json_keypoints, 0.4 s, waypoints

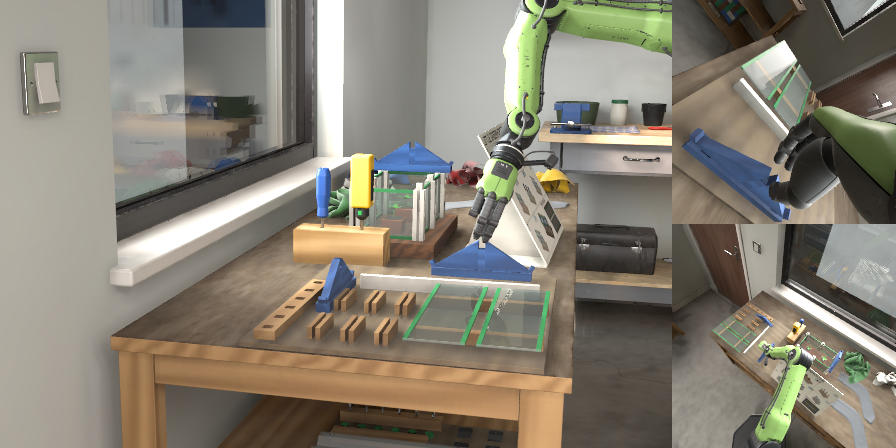R 467 -522 97, 5 -34 -94, 99 13 0, 22, tips 15 29 124, 24 65 125, 6 66 126, -10 40 66. Base. Camera 2168 -123 451, -91 -37 -19, -38 92 0
{"arm": {"points": [461.7, -481.2, 210.2, 446.5, -524.5, 97.3, 488.0, -519.2, 97.4], "thumb": [14.8, 28.5, 124.3], "index": [23.8, 65.1, 125.3], "middle": [6.0, 65.5, 125.7], "ring": [-10.2, 40.1, 65.8]}, "base": [0.0, 0.0, 0.000]}

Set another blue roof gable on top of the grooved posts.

{"arm": {"points": [461.9, -481.8, 177.0, 446.4, -525.1, 64.2, 488.1, -519.8, 64.3], "thumb": [14.9, 28.6, 124.4], "index": [23.8, 64.3, 125.4], "middle": [5.9, 65.4, 125.7], "ring": [-10.2, 39.6, 65.4]}}
